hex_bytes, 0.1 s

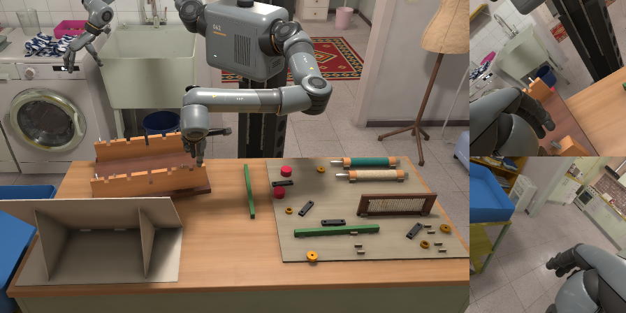R -590 615 1423, 0 100 0, -88 0 -47, 96, tips 17 -13 122, 29 106 123, 6 107 125, -18 107 121. L -108 709 947, -1 100 0, 23 0 -97, 32, tips 17 -22 123, 26 -71 125, 6 -71 125, -13 -40 67. Base. Camera 839, 1 60 80, 100 -1 0

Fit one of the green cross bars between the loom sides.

80080080080080080000080080080080080080080080080080080080080280487A800800800A8E800800800800800800800800800800800800800800800
